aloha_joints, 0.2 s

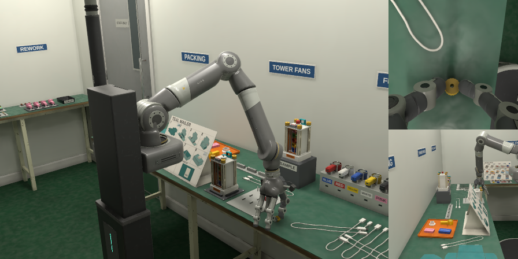R joints 8 61 -36 112 67 27 75, 426 -343 34, 0 -16 -99, -100 -1 0, 16, tips 0 -22 176, 30 96 176, 0 17 178, -30 101 174. Torso joints 866. Base. Camera -709 -1259 881, 59 75 -31, 78 -63 -4
[0.141, 1.068, -0.626, 1.963, 1.173, 0.477, 1.304, 0.11, 0.000, -0.022, 0.176, 0.030, 0.096, 0.176, 0.000, 0.017, 0.178, -0.030, 0.101, 0.174, 0.866, 0.000, 0.000, 0.000]

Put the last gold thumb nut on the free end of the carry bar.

[0.231, 1.088, -0.634, 1.871, 0.984, 0.705, 1.307, 0.01, 0.000, -0.016, 0.174, 0.030, 0.095, 0.176, 0.000, 0.007, 0.174, -0.030, 0.100, 0.175, 0.866, 0.000, 0.000, 0.000]
